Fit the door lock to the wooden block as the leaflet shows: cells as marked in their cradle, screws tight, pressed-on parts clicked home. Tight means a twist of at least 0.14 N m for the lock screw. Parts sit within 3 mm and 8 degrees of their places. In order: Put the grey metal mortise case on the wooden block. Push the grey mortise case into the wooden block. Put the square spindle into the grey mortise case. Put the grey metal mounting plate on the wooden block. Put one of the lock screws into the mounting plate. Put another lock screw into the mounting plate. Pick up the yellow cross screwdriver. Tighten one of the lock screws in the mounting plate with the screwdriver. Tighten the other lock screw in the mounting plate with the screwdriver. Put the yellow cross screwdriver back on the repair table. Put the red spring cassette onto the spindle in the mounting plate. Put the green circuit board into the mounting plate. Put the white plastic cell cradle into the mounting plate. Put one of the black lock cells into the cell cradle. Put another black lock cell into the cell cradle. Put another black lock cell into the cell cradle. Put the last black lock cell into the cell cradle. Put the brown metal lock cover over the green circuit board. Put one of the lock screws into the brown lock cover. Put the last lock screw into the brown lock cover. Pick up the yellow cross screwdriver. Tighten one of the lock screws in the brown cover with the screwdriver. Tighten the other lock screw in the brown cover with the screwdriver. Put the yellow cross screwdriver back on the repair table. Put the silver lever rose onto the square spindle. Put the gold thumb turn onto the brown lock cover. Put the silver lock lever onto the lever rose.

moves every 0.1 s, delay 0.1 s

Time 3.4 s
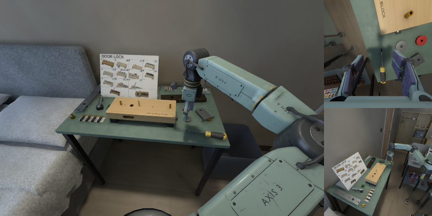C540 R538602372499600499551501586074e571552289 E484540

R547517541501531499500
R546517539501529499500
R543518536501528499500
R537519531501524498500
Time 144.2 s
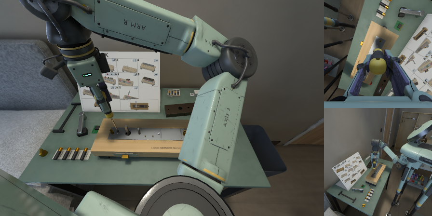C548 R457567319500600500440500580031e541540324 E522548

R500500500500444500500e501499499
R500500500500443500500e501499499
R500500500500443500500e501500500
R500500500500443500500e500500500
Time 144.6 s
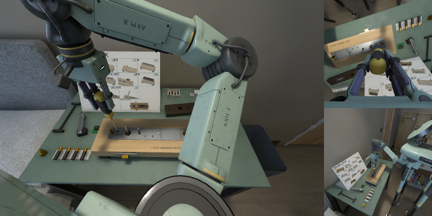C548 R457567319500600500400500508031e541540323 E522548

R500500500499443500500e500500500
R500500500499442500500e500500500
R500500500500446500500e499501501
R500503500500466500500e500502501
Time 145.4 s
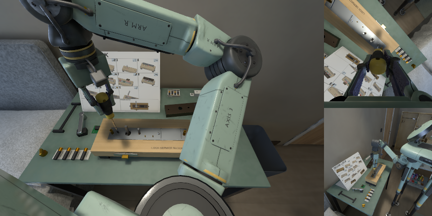C548 R457568319500600500409500459031e543536320 E522548

R500502500500557500500e505486489
R500502500500558500500e502495496
R500502500501558499500e500500500
R500502500501558499500e500502501
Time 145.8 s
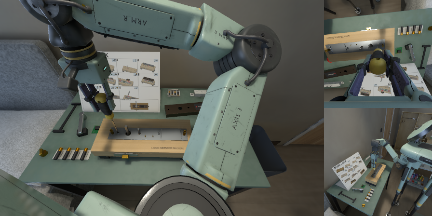C548 R457568319500600500406500533031e544532318 E522548

R500502501500558500500e500502501
R501502501500558500500e501498498
R500502500501558499500e501497498
R500502500501559499500e500498499
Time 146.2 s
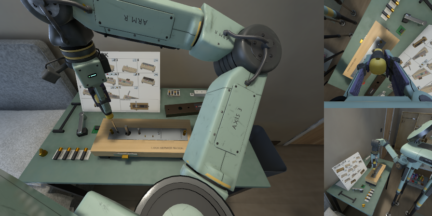C548 R457568319499600499463500593031e544532317 E522548

R500502500501558499500e500499500
R501502501500558499500e500500500
R501502501500558499500e499502501
R501502501500559499500e499502502
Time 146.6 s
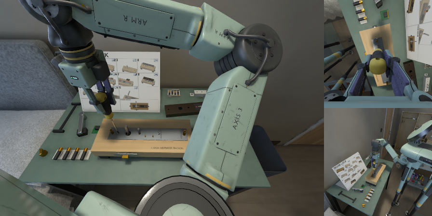C548 R457568319499600500546501589031e545532317 E522548

R501502500500558499500e498501502
R501502500500558499500e499500501
R500502500500558499500e498500500
R500502500500558499500e499497498
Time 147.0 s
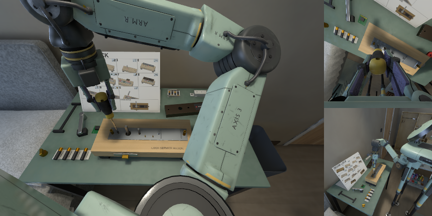C548 R457568319499600500599501513031e544532318 E522548

R500502500500559499500e499497498
R501502500500558499500e500500500
R501502500499555499500e500501501
R501502500499534499500
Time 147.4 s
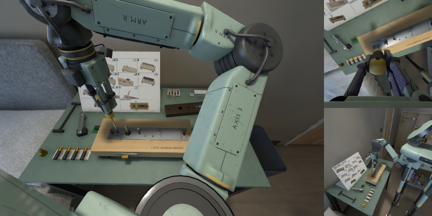C548 R457568319500600500579500439031e544531317 E522548

Re500500501
hold
hold
R500499500
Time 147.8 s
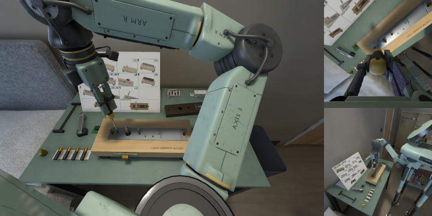C548 R457569319500600500576500435031e544532317 E522548

R500496500500497499500
R501495500500477499500
R501496499500455500500e490526519
R500500500500445500500e490527519
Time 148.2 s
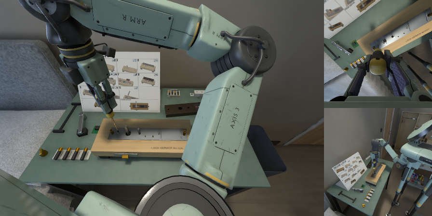C548 R457567319500600500597500475031e542536321 E522548

R500501501500444500500e494513509
R499500499500443500500e498502502
R500499499500443500500e500499500
R500500500500444500500e500500500
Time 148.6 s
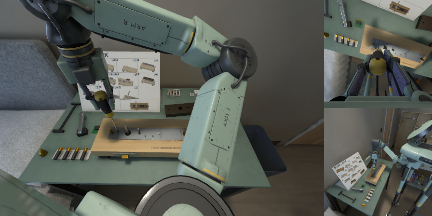C548 R457567319500600500588500548031e541540324 E522548

R500500500500444500500e501499499
R500500500500442500500e501499499
R500499500500442500500e501500500
R500500500500444500500e499502501
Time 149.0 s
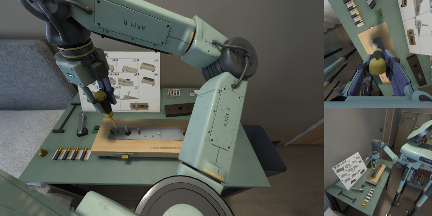C548 R457567319500600500511500599031e541540324 E522548

R500500500500443500500e499502501
R500500500500443500500e502499499
R500499500499444500500e501497499
R501500500500443500500e501498499
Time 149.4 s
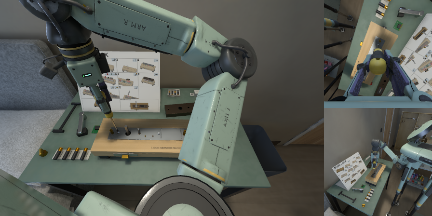C548 R457567319500600500433500574031e541540324 E522548

R500500500500444500500e501499499
R500500500500442500500e499502501
R500500500500443500500e498502501
R500500500500443500500e500500500
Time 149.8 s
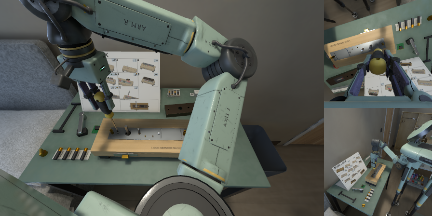C548 R457567319500600500400500507031e541540324 E522548

R500499500500444500500e501498499
R500499500500444500500e501498499
R500501500500447500500e499501501
R500504500500467500500
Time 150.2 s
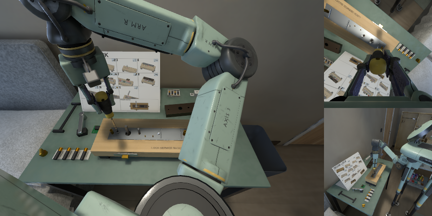C548 R457567319500600500427500432031e541540324 E522548

R500506500500488500500
hold
hold
R500502500500522500500e506486490
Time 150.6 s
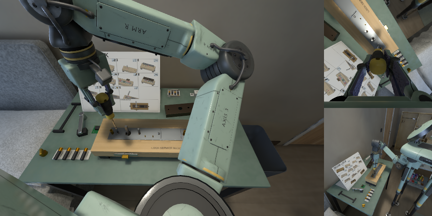C548 R457569319500600500432500427031e541542325 E522548

R500502500500544500500
R500502500500552500500
R500502500500552500500e506483487
R500502501500553499500e502493495
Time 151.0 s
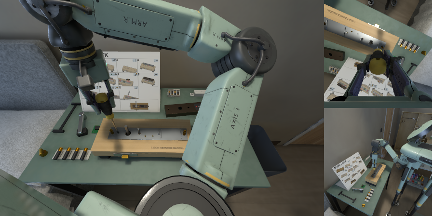C548 R457569319500600500401500483031e544532318 E522548

R500502500500554499500e499502502
R500502500500554500500e500502501
R501502500501552500500e501500499
R500502500501544499500e501497498
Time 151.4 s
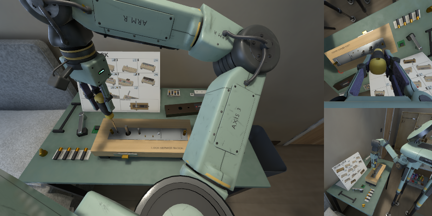C548 R457568319500600500418500557031e544532318 E522548

R500502501500535499500e500501501
R501502501500529499500
R501502500500529500500e501498498
R501502500501529499500e500501501
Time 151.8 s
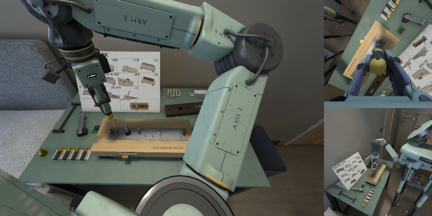C548 R457569319499600500458500591031e545531317 E522548

R500502500500528499500e498503503
R500502501500529499500e499502502
R500502500500529499500e500498499
R501502500500529499500e500500500
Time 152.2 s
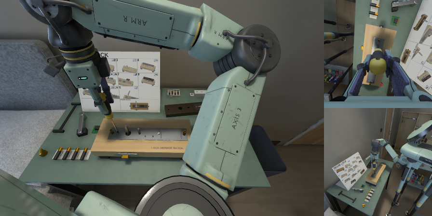C548 R457569319500600500493500600031e544532317 E522548

R501502500500529499500e501499499
R501502500500529499500e501497498
R500502500500528499500e500500500
R500502500500529499500e499501501
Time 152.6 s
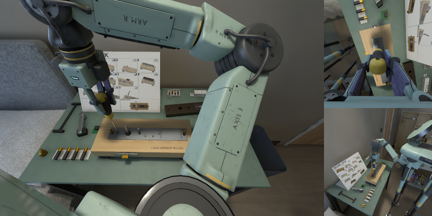C548 R457569319500600500534500594031e545532317 E522548

R501502501500528499500e499505504
R501502501500522499500
R501502500500514499500
R500500500500496500500
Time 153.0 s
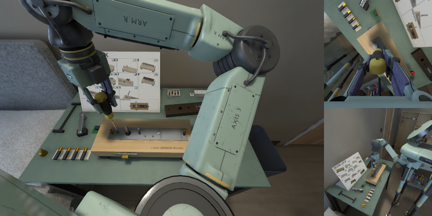C548 R457569319500600500560500580031e544532317 E522548

hold
hold
hold
hold
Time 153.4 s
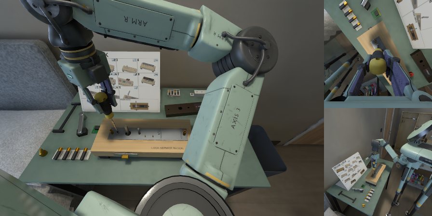C548 R457569319500600500554501584031e544533318 E522548

R500491500
R500479500
R500466500
R502457500
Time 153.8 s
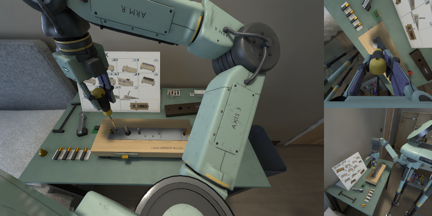C548 R457558319499600500554501584031e543530317 E522548

R513456501500499501500
R526464503501498501500
R543483507501497502500
R554502509500496503500
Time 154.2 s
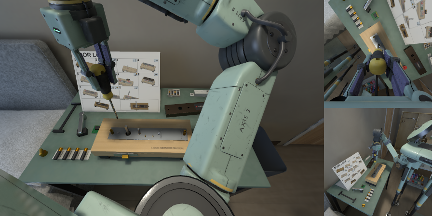C548 R468546320497600501552501586031e549528312 E522548

R559513512500496503500e551532484
R559517515501496503500e551529475
R558518518501495503500e548523466
R557517521501495503500e544512455
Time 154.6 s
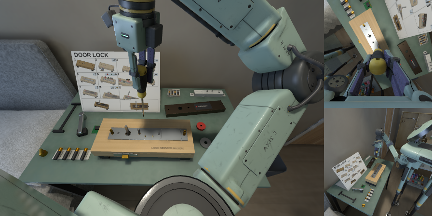C548 R493552326491600502546503589031e570541302 E522548

R557517524501496503500e538501447
R554515524502496503500e529497449
R554515523502496503500e522499455
R557516521502495503500e519507462
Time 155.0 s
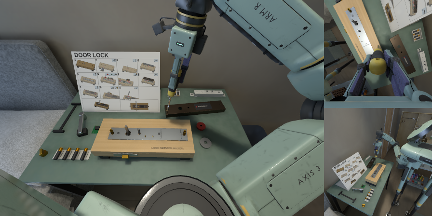C548 R520560338485599502539504592031e584542281 E522548

R557518509503494504500e519511459
R556519494503494504500e518509449
R549517474503494504500e516510440
R541516459502494504500e511509433
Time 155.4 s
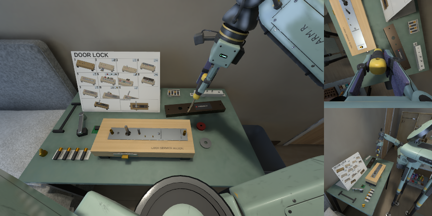C548 R541567334479598504531502595031e592546259 E522548

R530513450502495503500e504506428
R523511445502496503500e496503427
R519511444501496503500e492508430
R517513446500496504500e486508434
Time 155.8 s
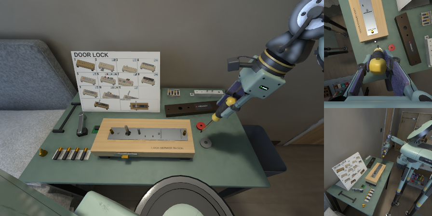C548 R553574308473596507524500597031e591550227 E522548

R514519454500496503500e484511442
R511524462500497502500e482509451
R507527475500498501500e487511467
R505528487500499501500e494515481
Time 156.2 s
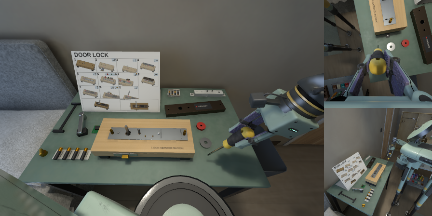C548 R557583294470595507520499598031e584555206 E522548

R502526494
R501521498
R500511500
hold
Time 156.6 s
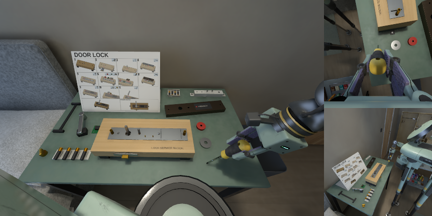C548 R558592293470595506520500598031e584560203 E522548

hold
hold
R505505499
R511511498
R519514497
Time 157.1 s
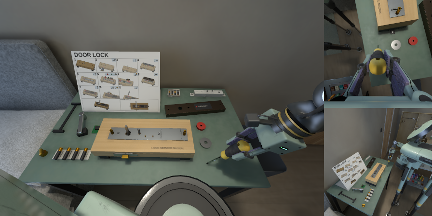C548 R559593293470595507520500598031e584562202 E522548

R524518495
R527522495499500496500
R526525495498499494500
R523525495498499492500e498504497
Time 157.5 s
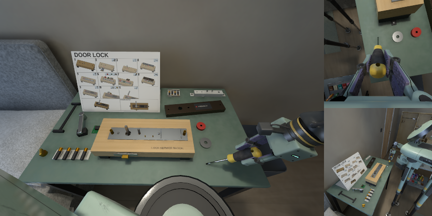C548 R570600291471595506520500598031e583568200 E522548

R522526495498500490500e497503495
R519528496498500489500e497503494
R517529497498500489500
R513529497498500489500
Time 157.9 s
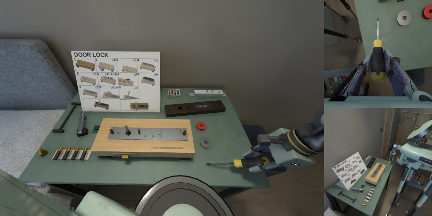C548 R579613289485599503519500598031e582570198 E522548

R511529498498500490500
R507524499499500492500
R504518500499500494500
R502514499499500495500
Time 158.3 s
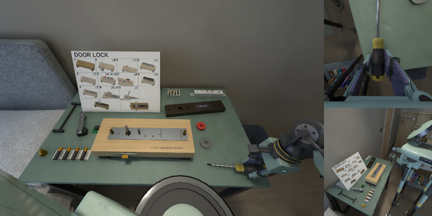C548 R583623288495600501519500598031e582572198 E522548

R502511499499500496500
R501507500500500497500
hold
hold
